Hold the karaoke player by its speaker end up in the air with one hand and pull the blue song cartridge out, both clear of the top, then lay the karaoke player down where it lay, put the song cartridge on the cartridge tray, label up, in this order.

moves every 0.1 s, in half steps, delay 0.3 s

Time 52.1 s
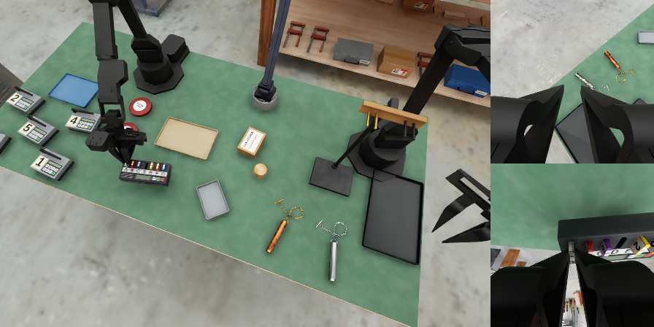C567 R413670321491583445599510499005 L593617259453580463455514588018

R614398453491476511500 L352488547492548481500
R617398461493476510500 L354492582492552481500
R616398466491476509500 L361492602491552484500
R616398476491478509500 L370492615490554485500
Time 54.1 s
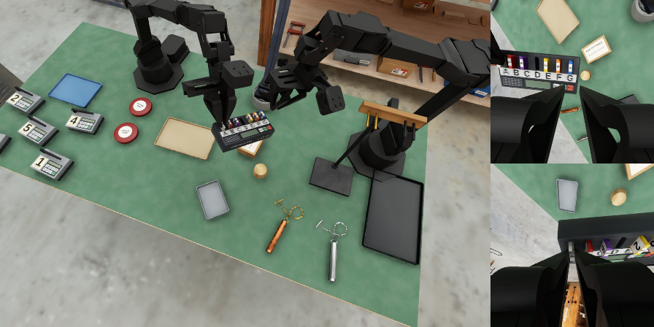C567 R492618327502580440582533547005 L522619342467594493581532550018

R498466501
L497484502501502504500
L493490500505498504500
L487500499510492503500
L482516496513488501500
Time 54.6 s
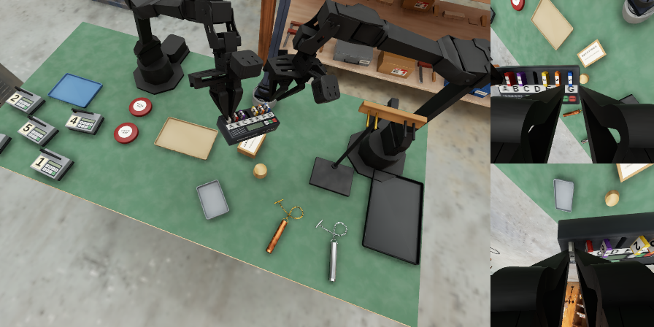C567 R493617328502580441581533548005 L522619345467594492583532546018

L477528492512486499500
L480536492510490497500
L485538493506492498500
L491528494
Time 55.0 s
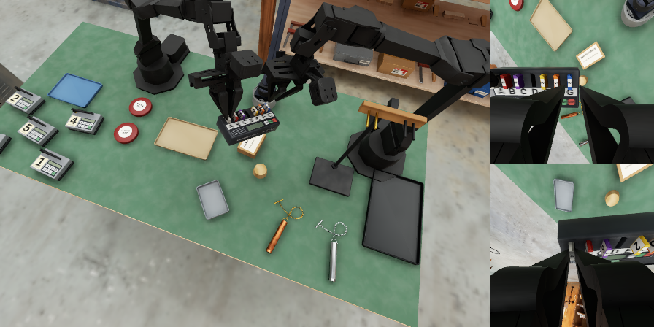C567 R493617328502580441581533548005 L520622345468595496581529551018

L495516496
L496506498501498502500
L498500497
hold
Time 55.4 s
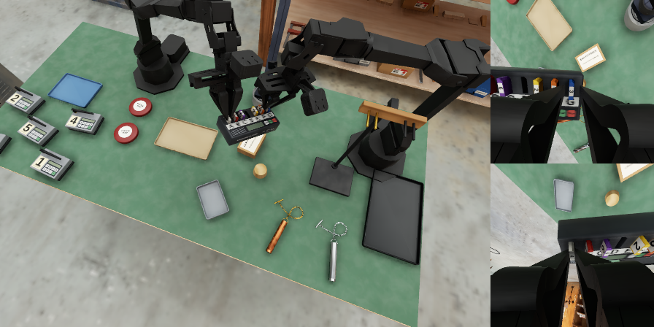C567 R493617328502580441581533548005 L518628345470595497580526554018

L499496496501498502482
hold
hold
hold
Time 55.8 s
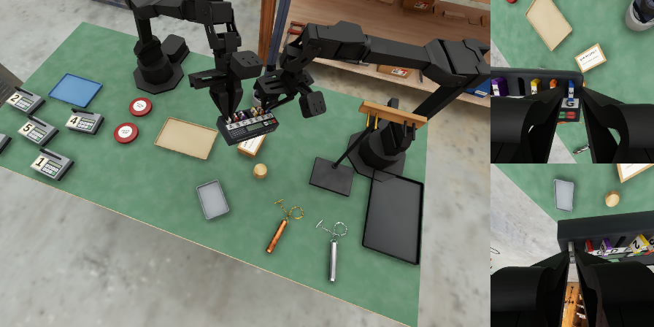C567 R493617328502580441581533548005 L518629344470595498580526554018

hold
hold
hold
hold
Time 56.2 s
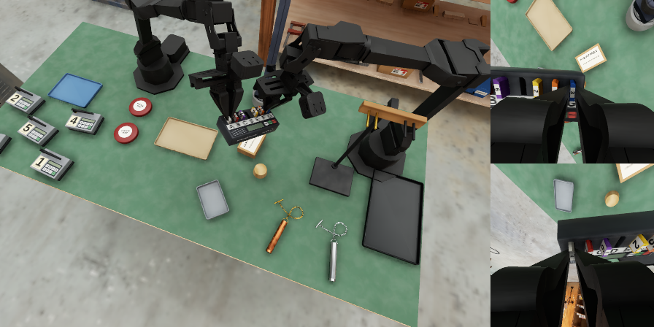C567 R493617328502581441581533548005 L518629344470595498580526554005

R498464501491500494513
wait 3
R499466506495500496500 L500486497
R503466510496500498500 L502480499499500506500
R503460518501502494503 L502476499500502507500
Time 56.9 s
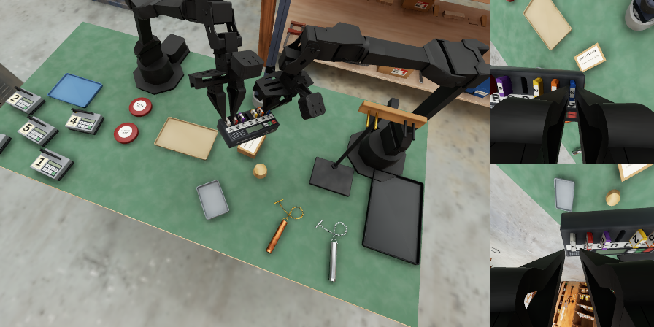C567 R493617328502580440581534548018 L518630344471596498580525554005

R507458527506504491500 L504474499499506508500
R501454529514508478508 L509472499497512510500
R487458524522514465500 L516468498495520511500
R477462516528518453505 L520464498494526512500
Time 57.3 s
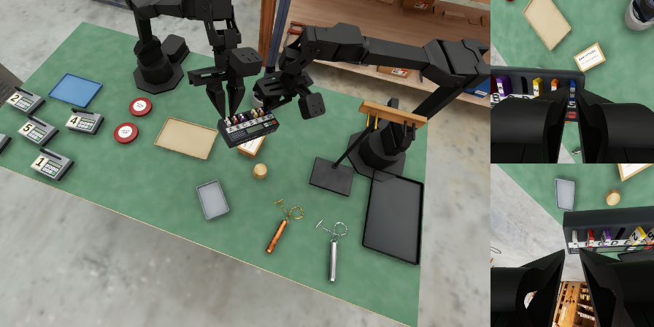C567 R493614329502581441582532547021 L518630345472596498581525554005

R464466508530522446500 L522464497494530512500
R460466509529524440505 L521468495494530512500
R465462520527522434500 L521474495493530510500
R474464529524520431504 L521476495493532510500
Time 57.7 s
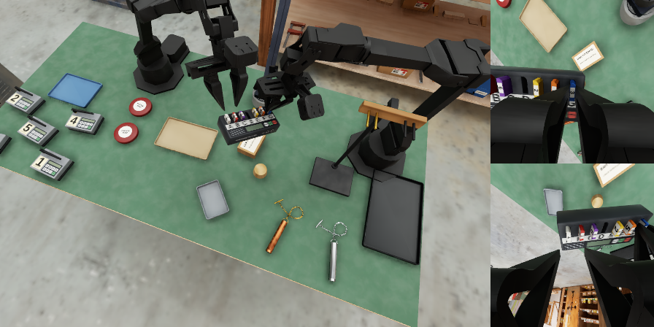C567 R493613333511587452589513545031 L520630345471596499586526544005

R480472531524518431500 L518476494491532509500
R485482530522518430505 L518476494493532507500
R489488533519516430500 L517476493493530507500
R492492533515516428505 L517476493493530507500
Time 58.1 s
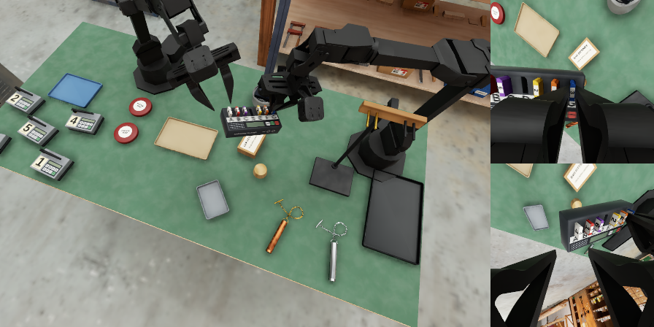C567 R489613334534587466592477532040 L523630345471596501592528527005

R494496533512516427500 L518476494493532507500
R496498532509516427504 L518476494493532507500
R498502531509516427500 L518478494495530506500
R498504528506516429504 L517478493495528506500
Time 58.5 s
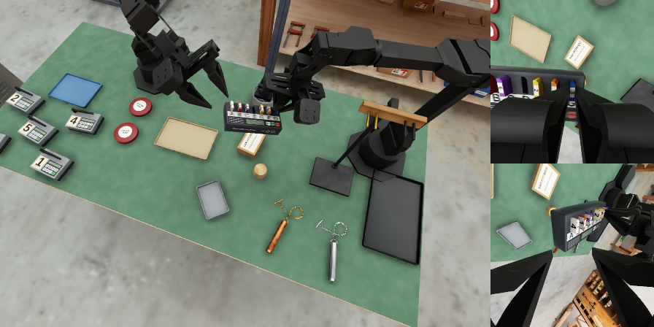C567 R488616339561575473579443519050 L525631344472596503596528509005

R496506522504516433500 L515478494495526506500
R493502515501516443504 L513476493495524506500
R489498508500518456500 L509476496496518508500
R487490502500516468500 L508474497497512507500
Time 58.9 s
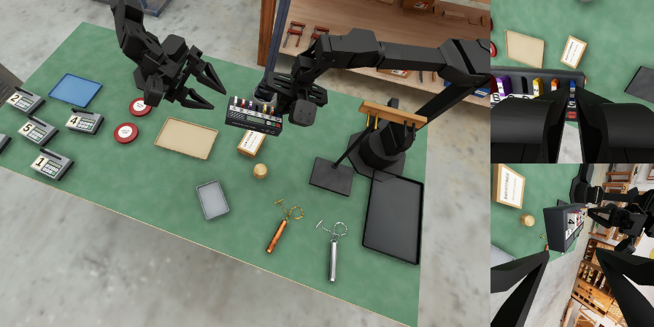C567 R488621344584547472551415510058 L527632344474596505596526489005

L508474497499506508500
R491476501
hold
hold
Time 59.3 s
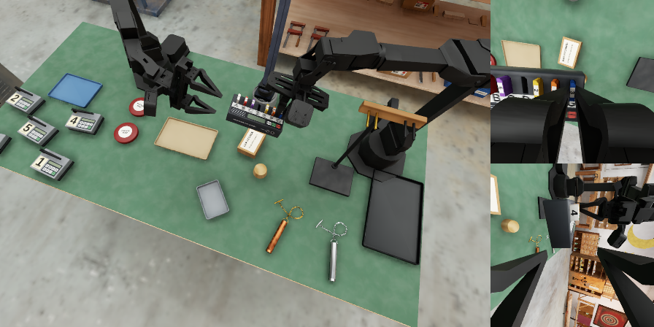C567 R487624344588533467536407505062 L528632343475597505595525481005

R503486508495498496500
R515500514497494495500
R530518518495492493500
R547532518497490492500
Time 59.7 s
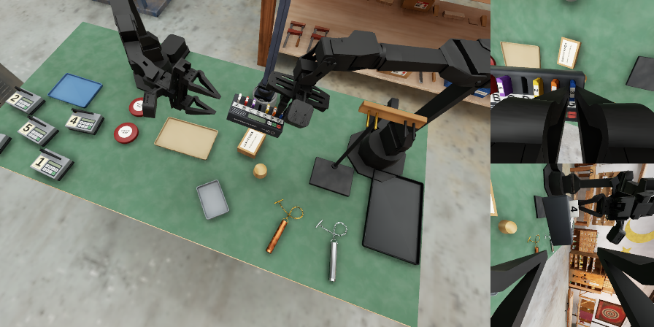C567 R487625344589531466534406504062 L528632343475597505595525480005

R563530509496490491500
R571516496
R571506486495496493500
R568496481
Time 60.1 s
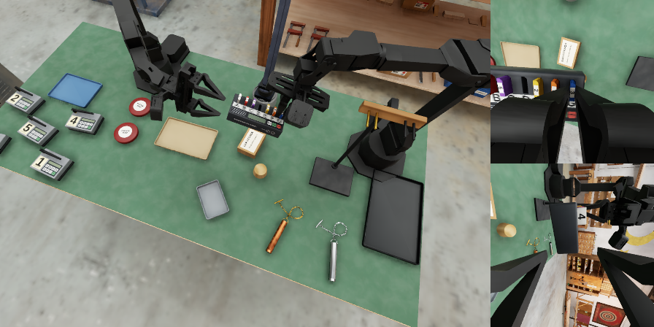C567 R492630346591528469532405507062 L528632343475597505595525480005

R554490483
R539486489
hold
hold
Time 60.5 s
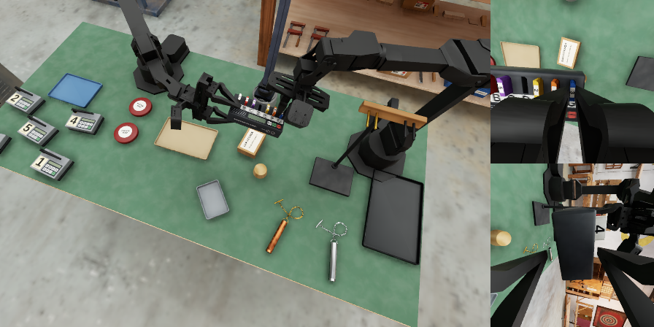C567 R502634344592527471531405507062 L528632343475597505595525480005

hold
R508476497495500496460
R508476497495500496460
R507476500495500496460
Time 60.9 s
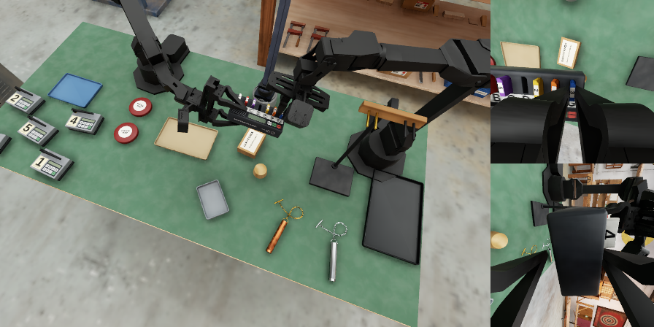C567 R504635343592527470531405507062 L528632343475597505595525480005

R507474500
hold
R507474500495498496460
R507474500495498496460
R506476501495498496460
R504480499495500496465
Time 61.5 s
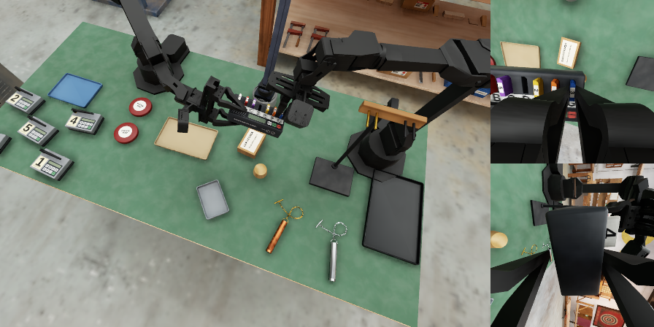C567 R504635343591527470531405507047 L528632343475597505595525480005

hold
hold
hold
R501478502496500498500 L500468500
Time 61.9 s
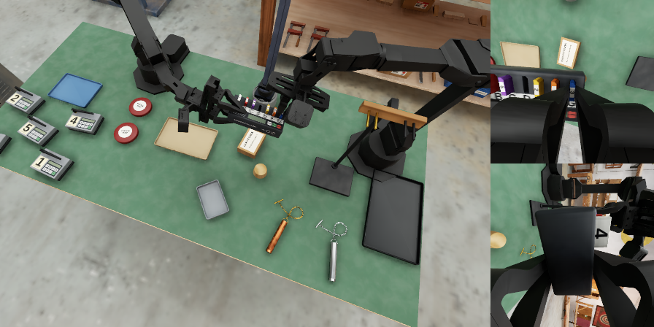C567 R504634343592527470530405507035 L528632343476597505595525480005

R500476500494500502500 L498466501499500508500
R495478496493500505500 L498460501
R491480491491502509500 L497452500497500507500
R486486488491502511500 L496448501497500507500
R482496486489504515500 L498446501498500504500
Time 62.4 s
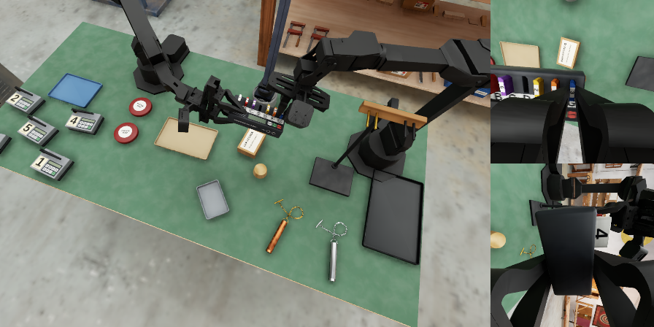C567 R505633343591527470531405507035 L528632343476597505595525480005

R480500482490504517500 L498446504
R483492483492504513500 L499452506
R484486482493504510500 L499458506498500504500
R483482480491504509500 L502458506
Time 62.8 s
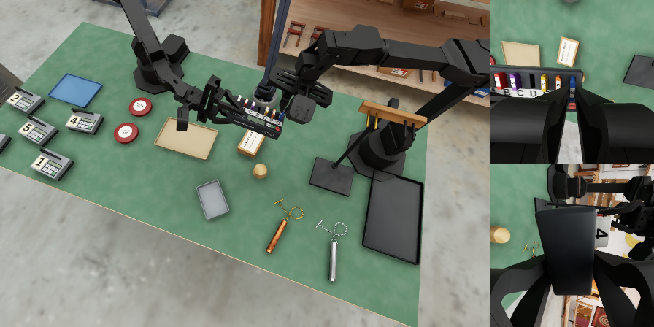C567 R503636342589534469539408509035 L529627343476597504595524480005

R484480477492506506500 L502456506499500506500
R484480477492506503500 L505456507500500507500
R488476479494506502500 L503460505
R490474483 L503464505
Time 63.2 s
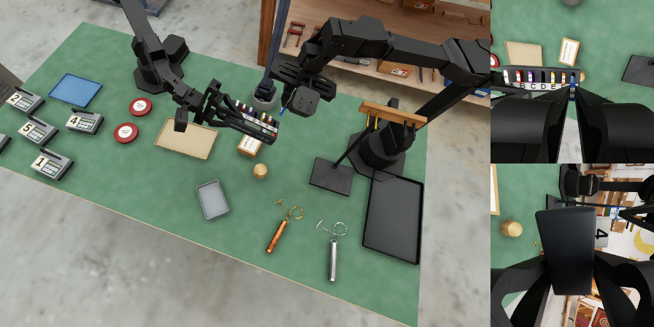C567 R500639340585541467547412510035 L529622344476597504595524480005

L503468505500500507500
hold
L501476504
hold
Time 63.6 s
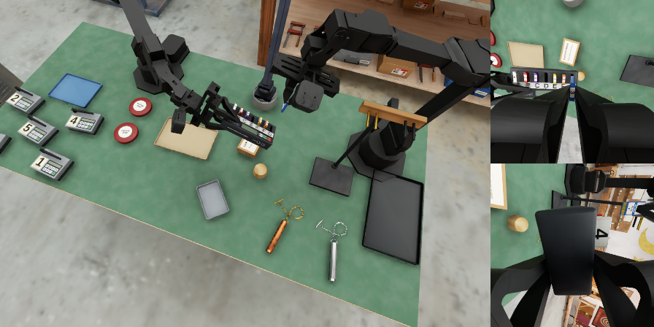C567 R499640339584543466549413510035 L530620344476597504595524480005

R498468487
R488476479495500496500
R472486468496498498500
R443504447497498500500
R413522427500500500500
R387534414503502500500
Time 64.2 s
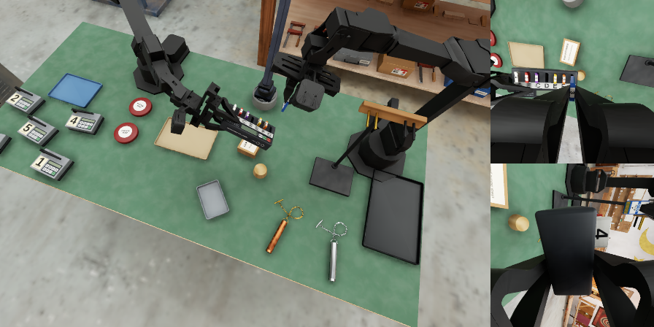C567 R498641338584544467549414510035 L530620344476597504595524480005

R372540410504502499500
R363540418505502497500
R358540429504500495500
R354538440504500492500
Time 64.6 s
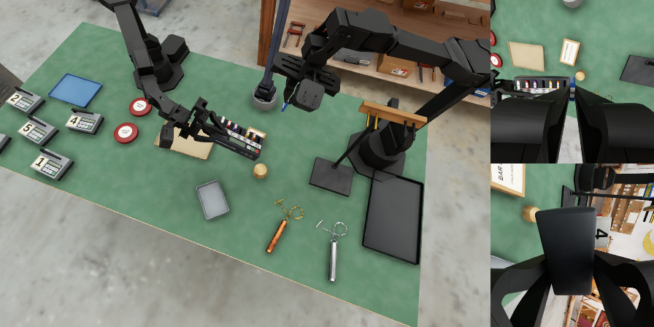C567 R486649330583547469551414507035 L530620344476597504595524480005

R350536448503500490500
R347532457502502489500
R341530466501502487500
R339528477501502484500
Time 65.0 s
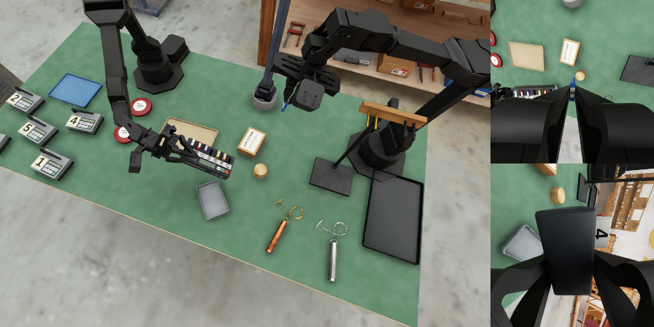C567 R464660320583548472550414502035 L530620344476597504595524480005

R339528487500504483500
R341526498499504481500
R349524505496504481500
R374520509494504482500
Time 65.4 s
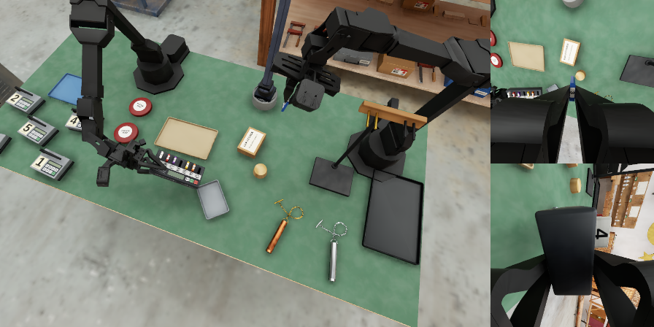C567 R436670316586543474544410497035 L530620344476597504595524480005

R403518508492504486500
R441518500
R473518493494502499510
R493514487496500505505
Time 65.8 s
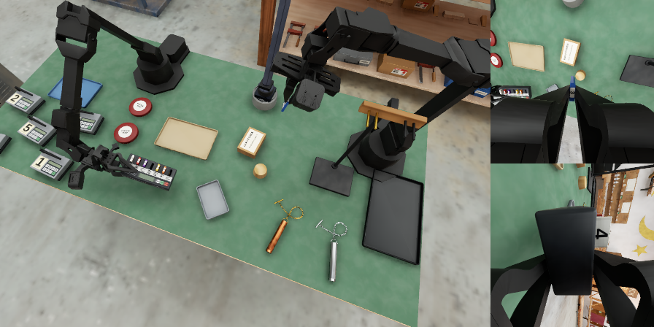C567 R415677318589535472535407495035 L530620344476597504595524480005

R503506488498500511512
R505496487500500517500
R508486487501498522519
R507480485501498526500
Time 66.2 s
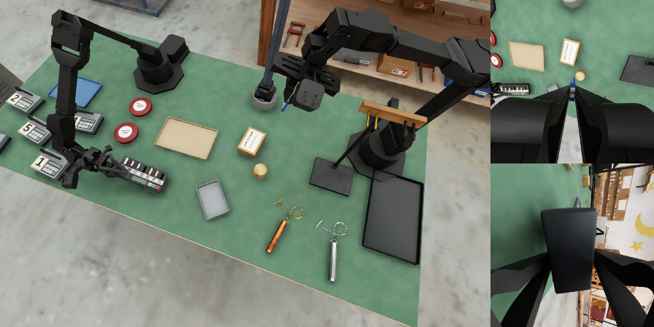C567 R411683319589536471536407493045 L530620344476597504595524480005

R503474483499500530505
R497472482502504533500
R496476483503510535500
R493480483505520531500
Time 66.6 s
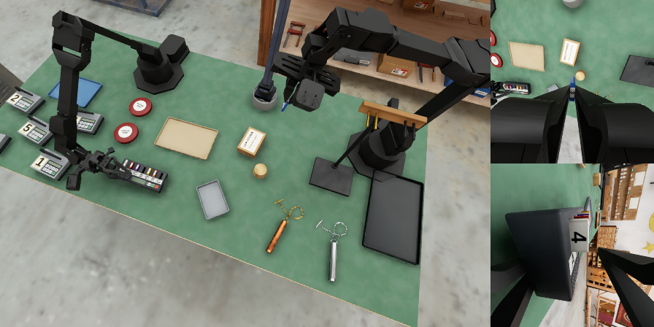C567 R412686319585546474545411488066 L530620344476597504595524480005

R494480485504532527500
R493478483504542519500
R492470479503550515500
R488466479501554512500
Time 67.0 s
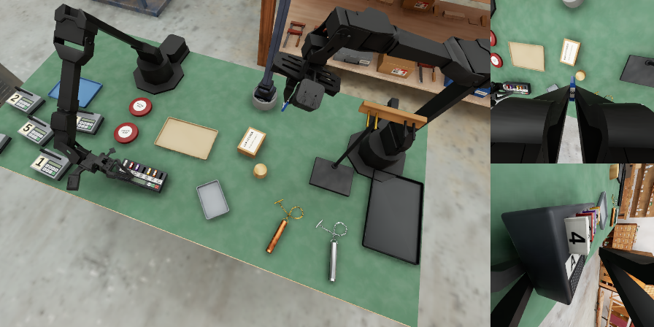C567 R411689317572562471558422477066 L530620344476597504595524480005

R486466483501552512500
R487472489504544517500
R489476491511536522500
R491474487515526528500
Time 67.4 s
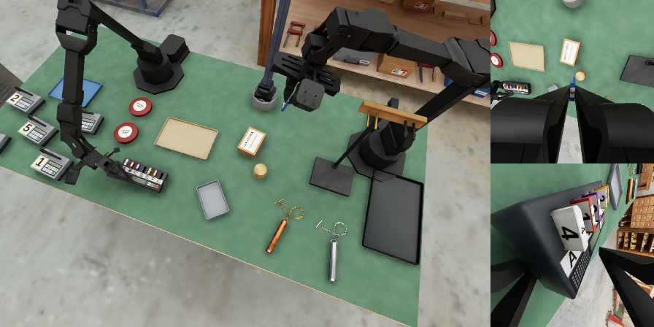C567 R408689316557570457555428457066 L530620344476597504595524480005

R488468479519520533500
R475462476516514533500
R458454476511508529500
R441440483503504522500
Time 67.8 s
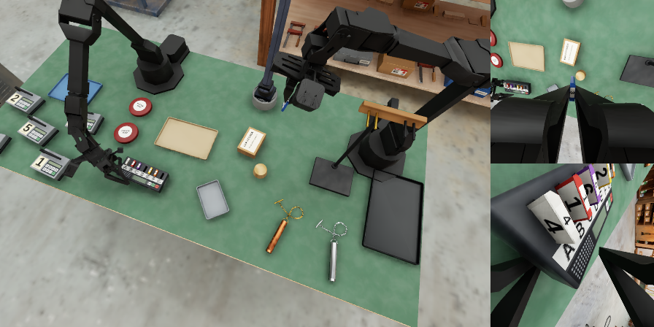C567 R406691316542580457552439440066 L530620344476597504595524480005

R431424490498504514500
R423400496494504509500
R423380499
R433378499
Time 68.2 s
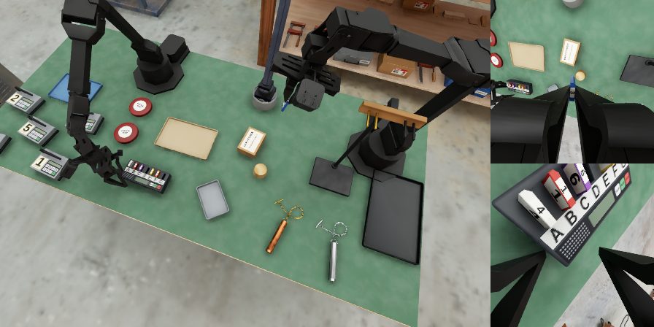C567 R401690315529589464556454431066 L530620344476597504595524480005

R447392498
R466416497
hold
R489450491
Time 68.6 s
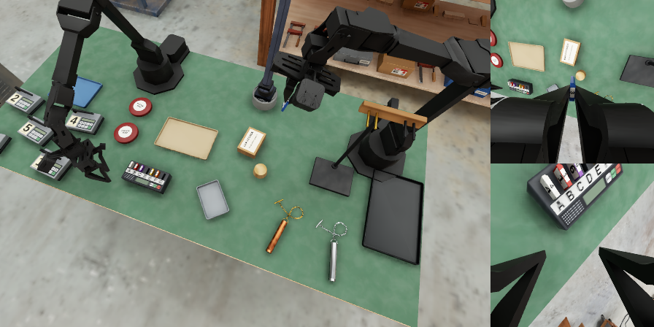C567 R391678317527590465556456430066 L530620344476597504595524480005

hold
R496456488 L500480503
R518456484490504497500 L494482502500502510500
R547450479490506490496 L488484501498502514500
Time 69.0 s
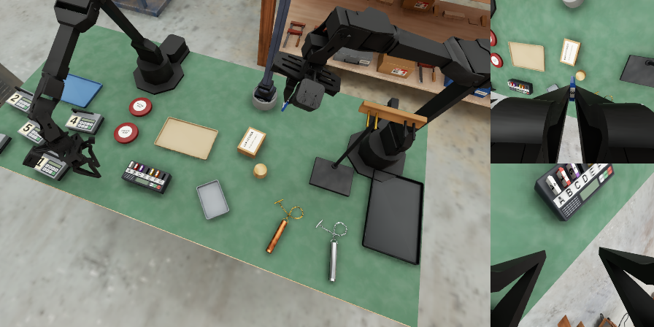C567 R389674318527590465557456430066 L530620344476597504595524480005

R585436474489508481500 L480488497497504517500
R618420472487508472496 L478492493494504519500
R640408476488510467500 L474492491493504522500
R649402485489512461500 L470486489494504526500
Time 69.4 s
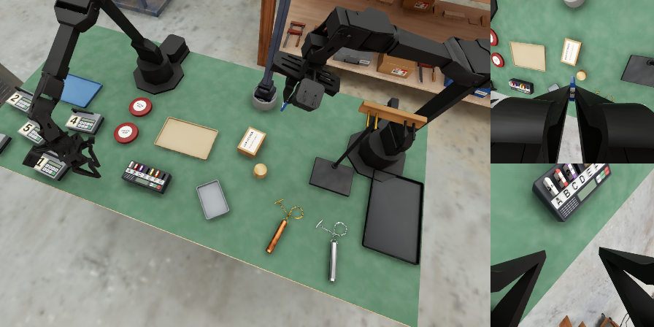C567 R393673316530588464552453428062 L528620344473596503594527480005

R653400494493512459500 L470480489495504528500
R653400501494512457496 L469476488495504528500
R651398508497510458500 L468476483494502529500
R651394515499510457500 L467476484494502529500
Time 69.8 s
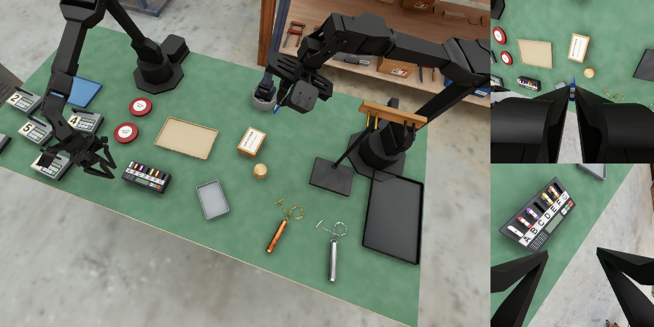C567 R411665314542582460539444427061 L523621343466594502591534477005

R649392524500508456500 L467474484494502529500
R647390530502506454497 L467472484492502530500
R643388538503504453500 L467470484492502530500
R637386544506504454500 L467468484492504530500
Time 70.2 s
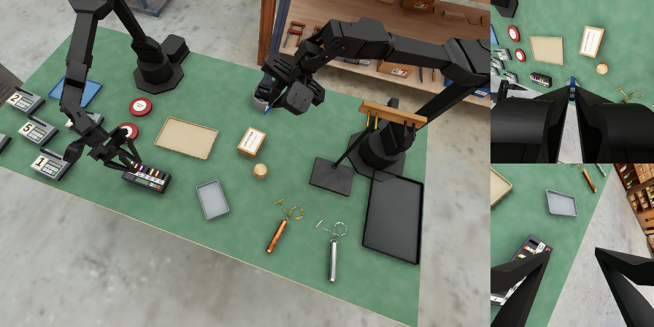C567 R434654315557571459520439423057 L518621341455589500586544475005

R635384551511502453500 L468466486490504531500
R632384558512500452496 L470464485492504533500
R628382566515498452500 L470462485492504533500
R622380575517496451500 L471460484492504533500
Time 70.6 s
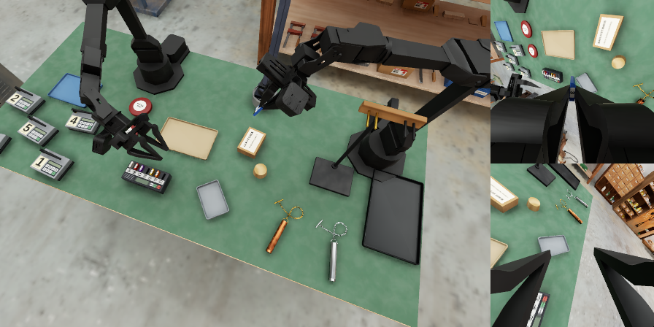C567 R456641320571558461503441419054 L511620339444583498580553471005

R616382580519496454500 L472458485490502534500
R607386581520494456496 L473456487490502531500
R586400572518494463500 L480456490491502529500
R562416559512494469500 L489460491492502523500
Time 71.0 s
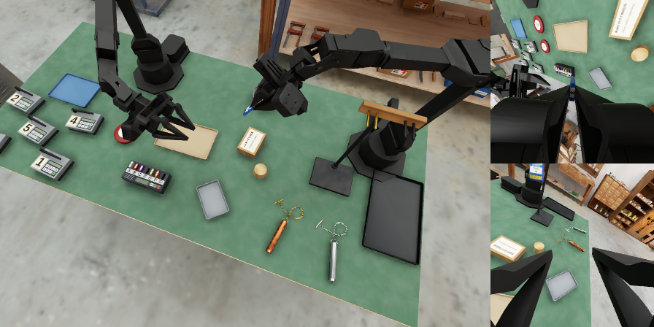C567 R475627329584544467490452413050 L506618338433574496571563467005

R533438540
R515454524
hold
L507470495
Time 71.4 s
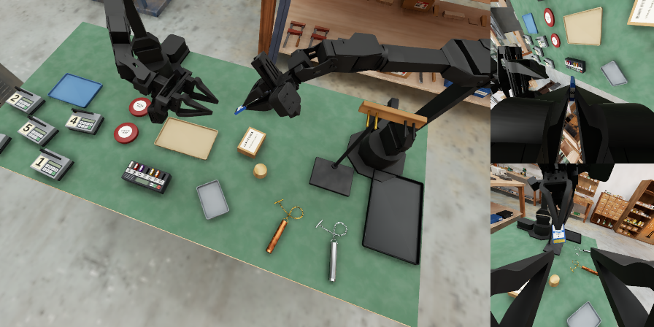C567 R489616339591531474486465407046 L502616336425566494563569464005

R504472512
R511484509493498497500
R523500508492496499500
R540516508488494501500 L507470495499500508500
R553528506487492502500
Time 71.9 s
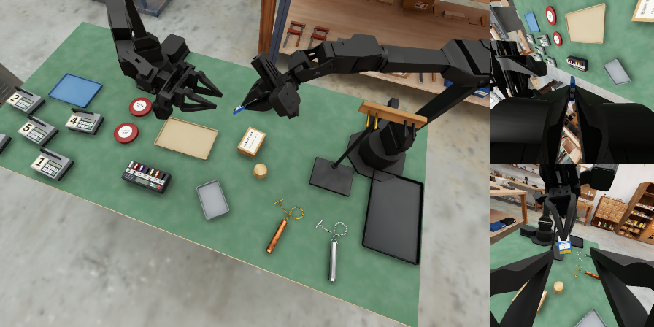C567 R490615340592530474485466407046 L501616336424565494562569464005

R557522501488494501500
R554504496489496498500
R541492493
R530480493
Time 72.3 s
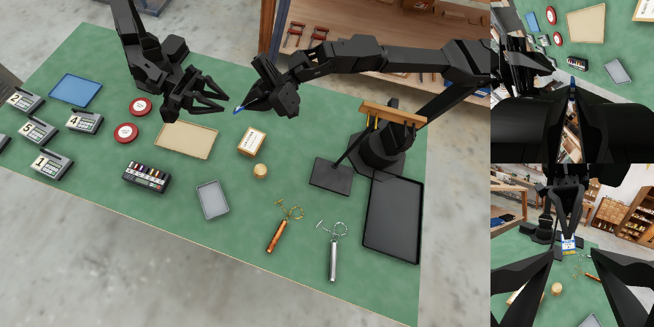C567 R497621340592530476489461409046 L501616336424565494562569464005

R519478496
hold
hold
R507474500494498495460
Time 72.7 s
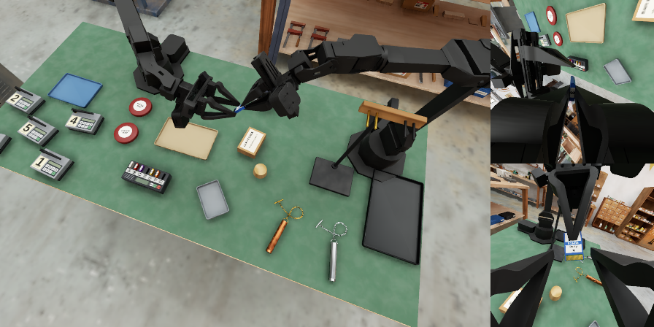C567 R500622339592530475489460409046 L501616336424565494562569464005

R507474500494498495460
R506474501495498496460
R506476501495498496463
hold
